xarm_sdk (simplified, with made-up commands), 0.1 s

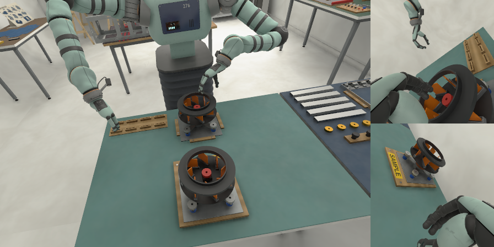R 531 -332 173, 0 0 -100, 86 50 0, 14, tips 12 26 104, 20 53 105, 6 53 105. L 378 65 170, 11 -18 -98, -49 84 -21, 81, tips 13 14 101, 18 -86 105, 3 -81 105. Base. Camera 1099 -88 644, -74 3 -67, 13 99 -10
right.set_servo_cartesian([531.4, -331.9, 172.9, 179.9, 0.0, 120.2])
right.set_gripper_position(152)
right.move_thumb(12.4, 25.7, 104.3)
right.move_index(19.8, 52.8, 105.5)
right.move_middle(6.0, 52.8, 104.7)
left.set_servo_cartesian([378.4, 64.8, 170.1, -167.9, 0.0, -149.6])
left.set_gripper_position(850)
left.move_thumb(12.9, 14.4, 101.2)
left.move_index(17.8, -85.6, 104.8)
left.move_middle(3.4, -81.1, 105.0)
base.move(0.0, 0.0, 0.0)

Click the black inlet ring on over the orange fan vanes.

right.set_servo_cartesian([531.5, -332.1, 172.5, 179.9, 0.0, 120.2])
right.set_gripper_position(155)
right.move_thumb(12.5, 26.1, 104.4)
right.move_index(19.7, 52.8, 105.5)
right.move_middle(6.0, 53.0, 104.8)
left.set_servo_cartesian([378.8, 64.2, 169.6, -168.1, -0.1, -149.6])
left.set_gripper_position(754)
left.move_thumb(12.9, 9.2, 103.9)
left.move_index(17.8, -76.6, 104.8)
left.move_middle(3.4, -71.1, 105.0)
base.move(0.0, -0.1, 0.0)
